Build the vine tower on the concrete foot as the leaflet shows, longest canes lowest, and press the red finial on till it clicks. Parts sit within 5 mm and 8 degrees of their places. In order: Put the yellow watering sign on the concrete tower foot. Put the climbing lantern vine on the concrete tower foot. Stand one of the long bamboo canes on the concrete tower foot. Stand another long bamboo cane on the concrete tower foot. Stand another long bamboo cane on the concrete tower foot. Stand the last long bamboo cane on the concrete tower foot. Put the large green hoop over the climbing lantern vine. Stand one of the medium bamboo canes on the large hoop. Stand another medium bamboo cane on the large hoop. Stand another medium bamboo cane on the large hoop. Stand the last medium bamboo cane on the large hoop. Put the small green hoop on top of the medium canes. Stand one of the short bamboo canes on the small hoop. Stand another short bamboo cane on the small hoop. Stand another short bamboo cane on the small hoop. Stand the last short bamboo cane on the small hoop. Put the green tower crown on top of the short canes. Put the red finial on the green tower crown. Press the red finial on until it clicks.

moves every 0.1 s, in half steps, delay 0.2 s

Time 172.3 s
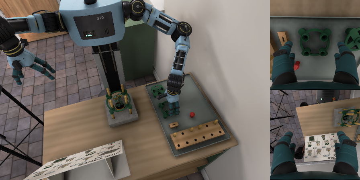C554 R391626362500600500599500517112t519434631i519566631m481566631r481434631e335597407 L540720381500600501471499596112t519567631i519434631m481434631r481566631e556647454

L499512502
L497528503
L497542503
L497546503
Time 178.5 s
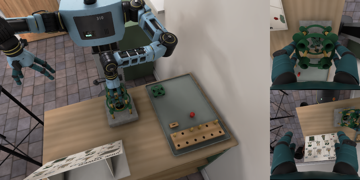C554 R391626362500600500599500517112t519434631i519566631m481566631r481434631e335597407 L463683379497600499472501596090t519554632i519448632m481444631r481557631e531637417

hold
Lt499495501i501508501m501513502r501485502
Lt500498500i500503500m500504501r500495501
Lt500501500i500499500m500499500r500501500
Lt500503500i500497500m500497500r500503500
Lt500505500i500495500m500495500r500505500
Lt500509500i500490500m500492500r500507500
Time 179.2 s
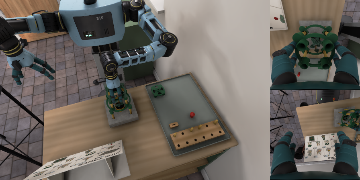C554 R391626362500600500599500517112t519434631i519566631m481566631r481434631e335597407 L463683379497600498472501596092t519554632i519447632m481443631r481558631e531637417

Lt500508499m500494500r500505500
Li500494499m500497500r500502500
L501496502i500497499
L501478502
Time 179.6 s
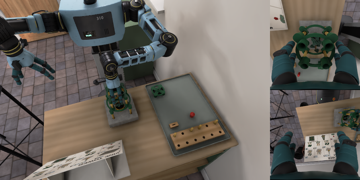C554 R391626362500600500599500517112t519434631i519566631m481566631r481434631e335597407 L463683379497600498472501596109t519563632i519438632m481435631r481565631e531637417

L502454501
L508432500501496502500
L517424495499492504500
L539432483496484509500
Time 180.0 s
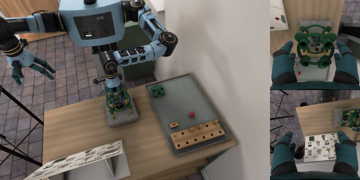C554 R391626362500600500599500517112t519434631i519566631m481566631r481434631e335597407 L463680379497600498471501596112t519565631i519435631m481435631r481565631e531636417

L564450468494476514500t500494500i500506500m500506500r500494500
L585476455493466519500t500488500i500512500m500512500r500488500
L600496449491462521500t500489500r500488500e560502552
L604514448489460522500t500489500i500511500m500511500r500489500e563508561
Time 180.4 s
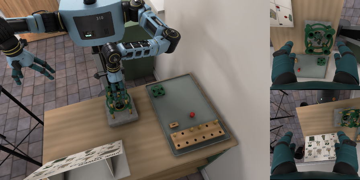C554 R390626362500600500599500517112t519434631i519566631m481566631r481434631e335597407 L468668376493600496464501593111t519564631i519436631m481436631r481564631e535632419

L604522448485460521500t500489500i500511500m500510500r500489500
L602530448485460519500t500489500i500511500m500511500r500489500
L602532448482460518500t500489500i500511500m500510500r500489500
L600536449482462516500t500489500i500511500m500510500r500489500
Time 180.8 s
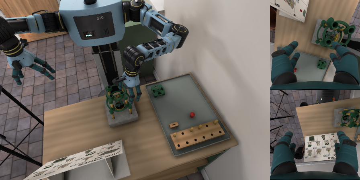C554 R391626362500600500599500517112t519434631i519566631m481566631r481434631e335597408 L485669366481597488443500582083t519549632i519450631m481449632r481550631e545633429

L600538449482460516500t500489500i500511500m500511500r500489500
L598540450481460514500t500488500i500511500m500511500r500489500
L598542450479460514500t500488500i500512500m500511500r500488500
L596544450477460513500t500488500i500512500m500512500r500488500
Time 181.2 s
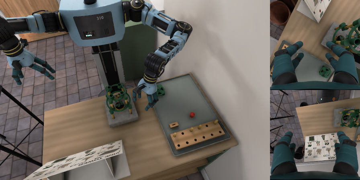C554 R391626362500600500599500517112t519434631i519566631m481566631r481434631e335597408 L502675356476593473426500567056t519535632i519463632m481461632r481537631e552636438

L592548451476460511500t500494499i500512499m500513499r500488499
L590554452476460511500t500495499i500506499m500506499r500494499
L587558455476460509500i500505500m500506500r500495500
L583566456475460507500t500497499i500503499m500504499r500497499e499522511
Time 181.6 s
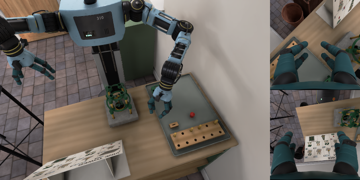C554 R391626362500600500599500517112t519434631i519566631m481566631r481434631e335597408 L519683347477587457412500547030t519522631i519476632m481474632r481524631e554639444

L576574460474460505500t500494499i500508498m500509498r500492498
L567586465476460505500t500499500i500502499m500502499r500498499
L552596471476462503500t500497499i500506498m500506498r500494498
L532600483482472501500t500503501i500498501m500498501r500503501
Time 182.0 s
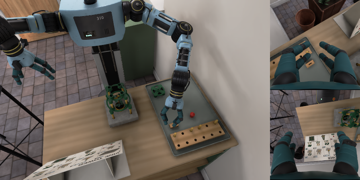C554 R391626362500600500599500517112t519434631i519566631m481566631r481434631e335597407 L535694338485579440403500525020t519518630i519481630m481481631r481519630e555643447

L514596492487482499500
L504582499
L498566501i500498501r500502501
L496542501
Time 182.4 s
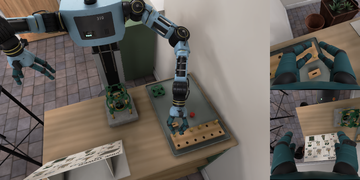C554 R391626362500600500599500517112t519434631i519566631m481566631r481434631e335597407 L543710334495572430400500507019t519518631i519483630m481483630r481517630e551651446

hold
hold
hold
hold
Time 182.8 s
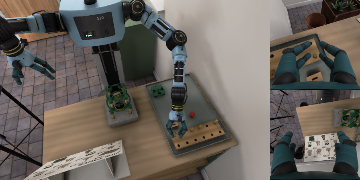C554 R391626362500600500599500517112t519434631i519566631m481566631r481434631e335597407 L543719334496571430400500506022t519519631i519481631m481481631r481519631e549654445

hold
hold
L496496501
hold
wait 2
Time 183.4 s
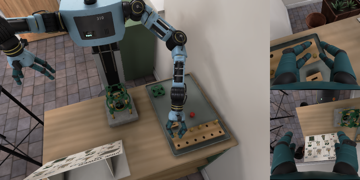C554 R391626362500600500599500517112t519434631i519566631m481566631r481434631e335597407 L543719333496571430400500506022t519519631i519481631m481481631r481519631e548655445

L499500502t500495500i500505500m500504500r500495500
L499502502
Lt500495500i500505500m500505500r500495500
Lt500495500i500505500m500504500r500495500
Lt500495500i500505500m500504500r500495500
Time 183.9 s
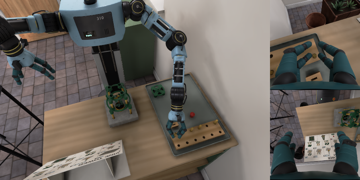C554 R391626362500600500599500517112t519434631i519566631m481566631r481434631e335597407 L542719333496571430400500506014t519515631i519485631m481484631r481516631e548655445

Lt500495500i500505500m500504500r500495500
Lt500495500i500505500m500499500r500500499
Lt500495500i500505500m500499500r500500499
Lt500496500i500505500
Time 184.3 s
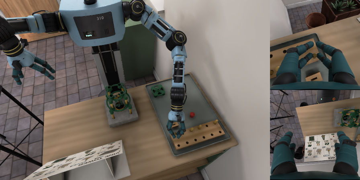C554 R391626362500600500599500517112t519434631i519566631m481566631r481434631e335597407 L542719333496571430400500506003t519509631i519490631m481487631r481512632e548655445

Lt500498499i500504498m500506498r500494498
L499496502t500496497i500508496m500512496r500489497
L499480502t500499498i500504497m500507498r500494498
L499460502i500503498
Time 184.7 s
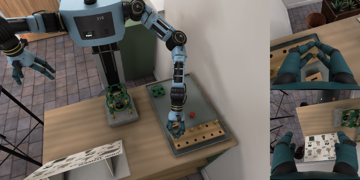C554 R391626362500600500599500517112t519434631i519566631m481566631r481434631e335597407 L542719333496571430400500506000t519506631i519493631m481487631r481512631e548655445

L495436504r500495498e517472508
L485422506500502500500e522466511
L465412516500508500500
L441408527501514502500
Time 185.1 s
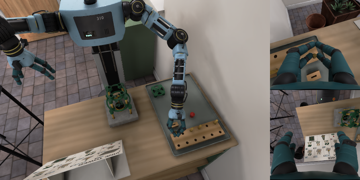C554 R391626362500600500599500517112t519434631i519566631m481566631r481434631e335597407 L542712334496571429400501506000t519507630i519494630m481487631r481511631e550653446

L419408535501518502500
L406416541501522502500
L397424546500524500500
L393432547500528500500
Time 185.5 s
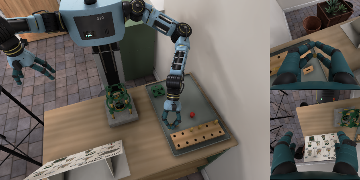C554 R391626362500600500599500517112t519434631i519566631m481566631r481434631e335597407 L532697338491571430401500513000t519507630i519494630m481487631r481511631e555647450

L391436547500530500500
L389438548501532502500
L389440548501534502500e502484493
L389440548501536502500
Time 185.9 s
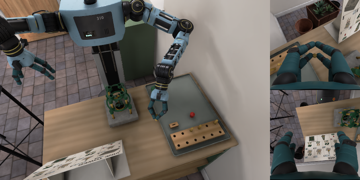C554 R391626362500600500599500517112t519434631i519566631m481566631r481434631e335597407 L514685346481571432404501528000t519507630i519494630m481487631r481511631e557643453

L389440548501540502500
L389440548501542502500
L389440548501544502500
L389438548500546500500
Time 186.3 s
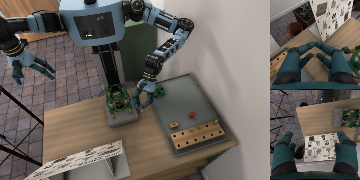C554 R391626362500600500599500517112t519434631i519566631m481566631r481434631e335597407 L495675354467571438412501548000t519507630i519494630m481487631r481511631e557641451

L391440547500548500500
L394442544500548500500
L398448543501546502500
L406456541501542502500e471494448
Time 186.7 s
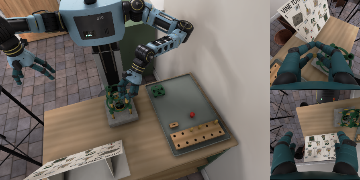C554 R391626362500600500599500517112t519434631i519566631m481566631r481434631e335597407 L476665362452571448428501569000t519507630i519494630m481487631r481511631e555640446

L422474534501532502500
L445492526501520502500
L469502515
hold
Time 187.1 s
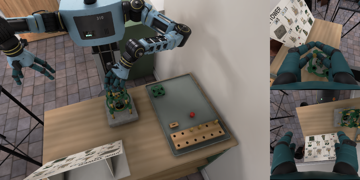C554 R391626362500600500599500517112t519434631i519566631m481566631r481434631e335597407 L460658369441571461445501583000t519507630i519494630m481487631r481511631e550640437

L497500503500502500500
hold
hold
L501506502
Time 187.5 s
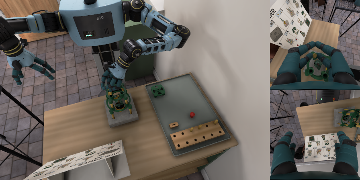C554 R391626362500600500599500517112t519434631i519566631m481566631r481434631e335597407 L457659370440571463447500585000t519507630i519494630m481487631r481511631e549640436

L501514502501500498500
L501522502
L501526502
L501528502
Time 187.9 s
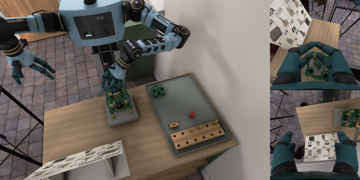C554 R391626362500600500599500517112t519434631i519566631m481566631r481434631e335597407 L457660370440571463447500585000t519507630i519494630m481487631r481511631e549640436

L501528504
L501520504
hold
hold
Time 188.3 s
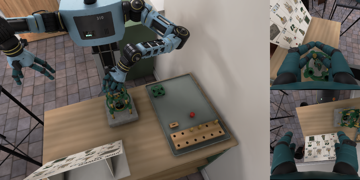C554 R391626362500600500599500517112t519434631i519566631m481566631r481434631e335597407 L458665370441572463447500585000t519507630i519494630m481487631r481511631e549642436

hold
L501498502t500499500i500501499m500505498r500496499
Lt500505500i500496500m500500499r500501499
L501496502t500510501i500490501m500496500r500506500
Lt500511501i500488501m500494500r500507500
Lm500494500r500507501
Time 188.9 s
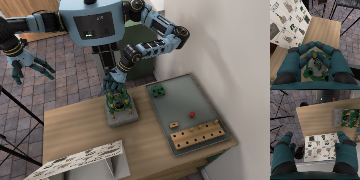C554 R391626362500600500599500517112t519434631i519566631m481566631r481434631e335597407 L458666370441572463447500585000t519508630i519493630m481487631r481512631e549643437

L499496502t500504500m500496500r500504500
L501478502
L502460501
L518450497500498500500
